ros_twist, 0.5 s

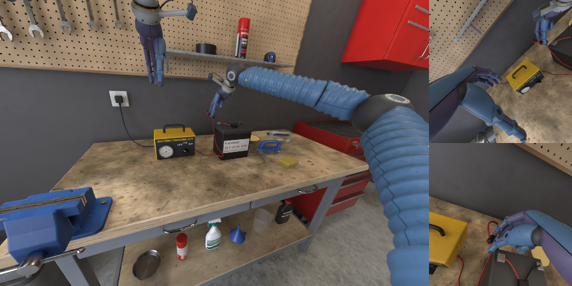R 878 -299 225, 6 33 -94, 96 -26 -4, 19, tips 14 25 145, 24 60 142, 6 59 142, -9 36 58. L 680 -45 375, 0 0 -100, -100 0 0, 116, tips 15 27 139, 23 -111 142, 6 -111 142, -10 -112 137. Camera 162 -36 391, 85 -34 -40, -35 -94 6

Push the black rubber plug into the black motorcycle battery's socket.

right_twist: {linear: {x: -0.047, y: -0.073, z: 0.022}, angular: {x: 0.65, y: -0.23, z: 0.11}}
right_gripper: {position: 0.005}
right_thumb: {thumb_x: 0.000, thumb_y: 0.000, thumb_z: 0.000}
right_index: {index_x: 0.000, index_y: 0.000, index_z: 0.000}
right_middle: {middle_x: 0.000, middle_y: 0.000, middle_z: 0.000}
right_ring: {ring_x: 0.000, ring_y: 0.000, ring_z: 0.000}
left_twist: {linear: {x: 0.000, y: -0.001, z: 0.000}, angular: {x: 0.00, y: 0.00, z: 0.00}}
left_gripper: {position: 0.116}
left_thumb: {thumb_x: 0.000, thumb_y: 0.000, thumb_z: 0.000}
left_index: {index_x: 0.000, index_y: 0.000, index_z: 0.000}
left_middle: {middle_x: 0.000, middle_y: 0.000, middle_z: 0.000}
left_ring: {ring_x: 0.000, ring_y: 0.000, ring_z: 0.000}
